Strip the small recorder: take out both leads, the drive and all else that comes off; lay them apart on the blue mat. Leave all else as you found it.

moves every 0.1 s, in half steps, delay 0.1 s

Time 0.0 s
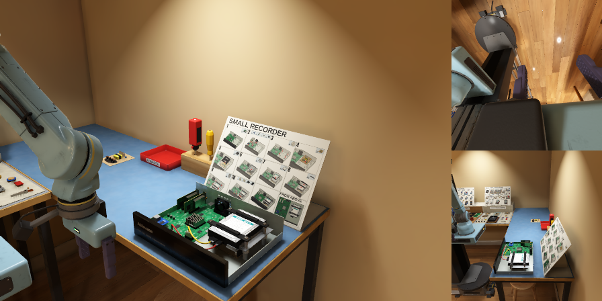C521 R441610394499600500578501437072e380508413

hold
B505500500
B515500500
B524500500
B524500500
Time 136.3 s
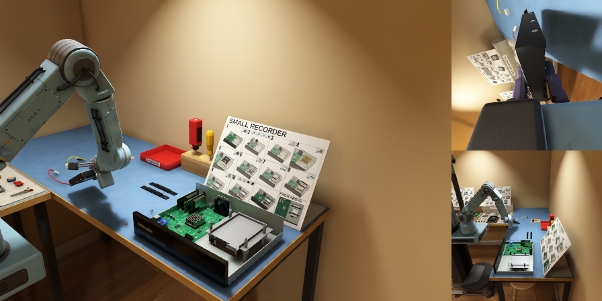C521 R382638547435550557538586467026e410538488

R484532507
R496524501
hold
hold
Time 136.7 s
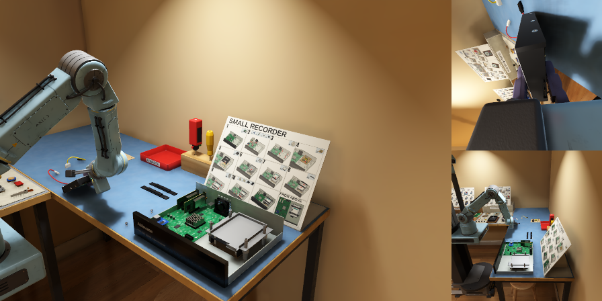C521 R378645549433550554539586468026e412543491

R500498500
hold
R500500500501500501510
hold
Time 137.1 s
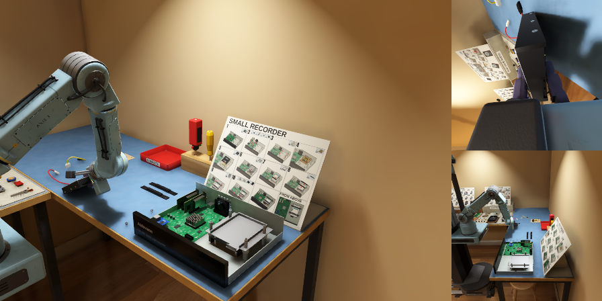C521 R378645549433550555539587468026e412543491

R500498500500500500522
R499498501499500499500
R499498501499500496512
R497498503497500494500
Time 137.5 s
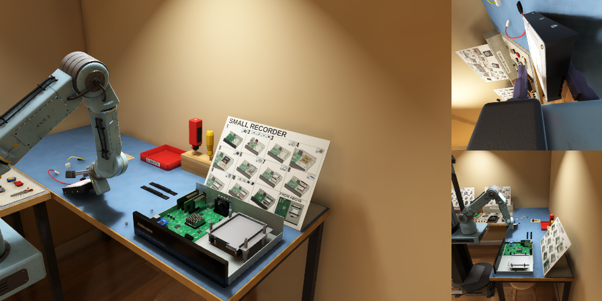C521 R378645549433550554539586468052e412543492

R497498503494500491515
R496500504493500490500
R496504504492500489500
R499512501489500486500
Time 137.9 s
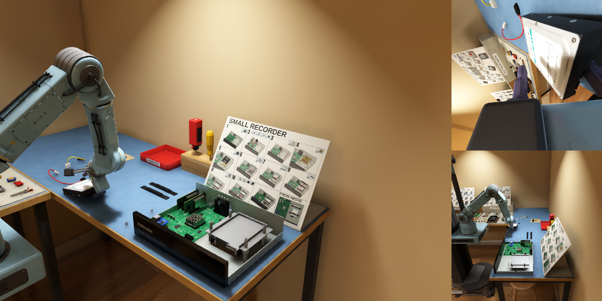C521 R378645550436557552544582465072e408540493

R503520497486500483500
R504522496486500483500
R504520496485500481500
R503518497486500483500
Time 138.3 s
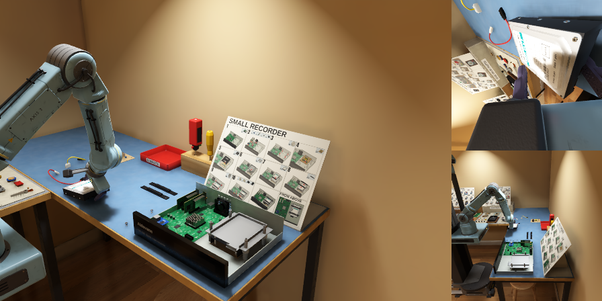C521 R378650549445570545555571456072e401538497

R501514499487500484500
R504512499489500486500
R504510499490500487500
R504508499492500489500
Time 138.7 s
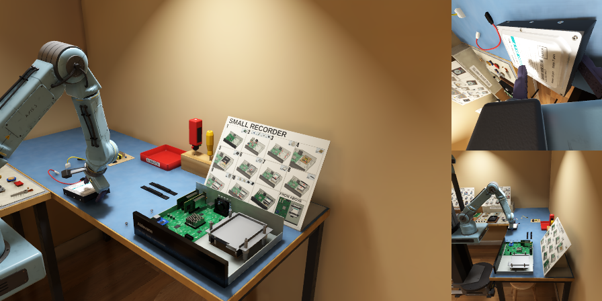C521 R378652549451578540561563451071e396536499

R504506496494500491500
R504504496497500494500
R507502493
R509498492
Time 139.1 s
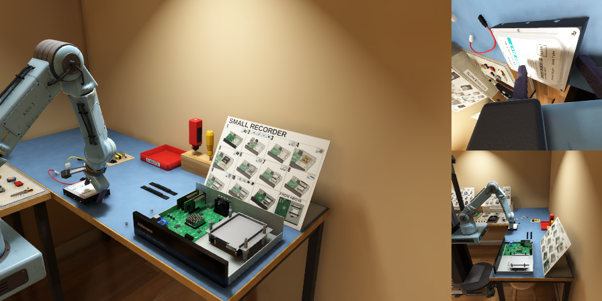C521 R379653548456582537564558449071e393535500

R510496490
hold
hold
hold
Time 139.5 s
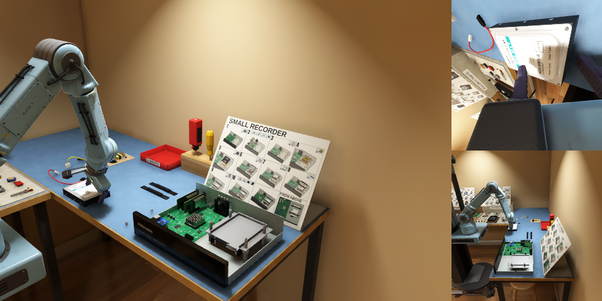C521 R380652547456582537564558449072e393535499

hold
R506478497
R514458495499500499460
R537450489496500496460
R564454488492500491460
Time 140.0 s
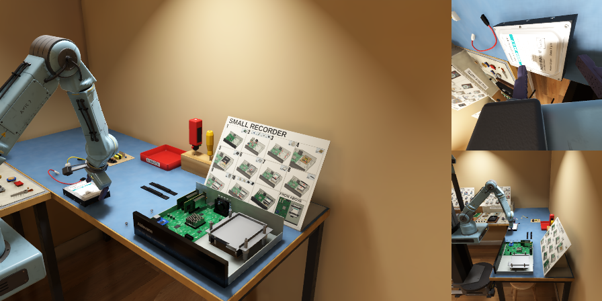C521 R382648547456582537564557449068e391531497

R588466484489500489462
R598478483487500484500
R606488483487500484500
R603494483487500484500
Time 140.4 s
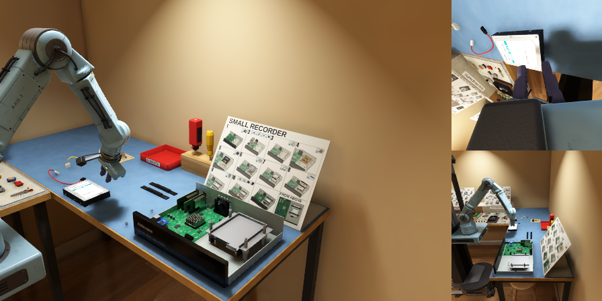C521 R402640543465589529569546444019e390527493

R606498483486500483500
R606496483486500483500
R605498482487500484500e515524516
R605498482487500484500
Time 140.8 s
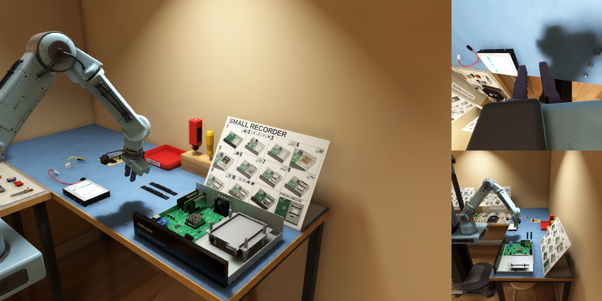C521 R422639540474594521573533441019e392530495

R603498483487500484500
R606496483486500483500
R605498482486502483500
R603500483487502484500
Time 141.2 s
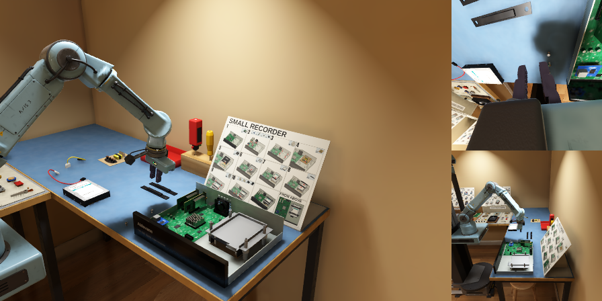C521 R448638535487599510577517438019e399538499

R602506482487500484500
R595512483489500486500
R568518490492500489500
R538522493496500493500
